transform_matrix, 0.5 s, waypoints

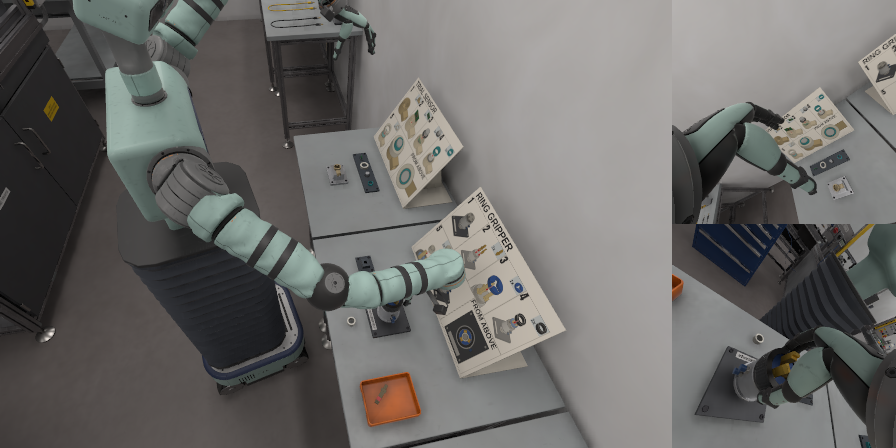R 405 -423 110, 2 2 -100, -84 55 0, 61, tips 13 2 105, 17 75 105, 4 76 105. L 476 39 545, 0 0 -100, -100 0 0, 81, tips 13 10 103, 18 -89 104, 3 -90 105. Base. Camera 88 -750 960, 26 57 -78, 92 -39 2
right matrix: -0.546 -0.837 0.015 0.405 -0.837 0.546 0.022 -0.423 -0.027 -0.001 -1.000 0.110; gripper: 0.061; thumb: 0.013 0.002 0.105; index: 0.017 0.075 0.105; middle: 0.004 0.076 0.105
left matrix: 0.001 -1.000 0.000 0.476 -1.000 -0.001 0.002 0.039 -0.002 0.000 -1.000 0.545; gripper: 0.081; thumb: 0.013 0.010 0.103; index: 0.018 -0.089 0.104; middle: 0.003 -0.090 0.105
base: 0.000 0.000 0.000

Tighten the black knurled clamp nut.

right matrix: -0.602 -0.798 0.012 0.405 -0.798 0.602 0.022 -0.423 -0.025 0.003 -1.000 0.110; gripper: 0.039; thumb: 0.013 0.008 0.105; index: 0.017 0.070 0.105; middle: 0.004 0.071 0.105
left matrix: 0.001 -1.000 -0.001 0.476 -1.000 -0.001 0.002 0.038 -0.002 0.001 -1.000 0.545
